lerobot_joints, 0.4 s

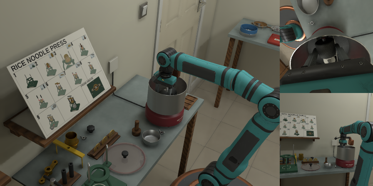R joints 15 -20 116 0 84 81, 438 -98 178, 0 0 -100, 100 -9 0, 57. Camera -34 1256 1189, 33 -75 -58, -89 -44 6
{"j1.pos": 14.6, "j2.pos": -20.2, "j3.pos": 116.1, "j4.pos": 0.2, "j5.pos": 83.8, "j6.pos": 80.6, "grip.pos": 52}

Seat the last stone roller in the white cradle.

{"j1.pos": 14.6, "j2.pos": -20.0, "j3.pos": 119.8, "j4.pos": 0.2, "j5.pos": 80.1, "j6.pos": 80.5, "grip.pos": 43}
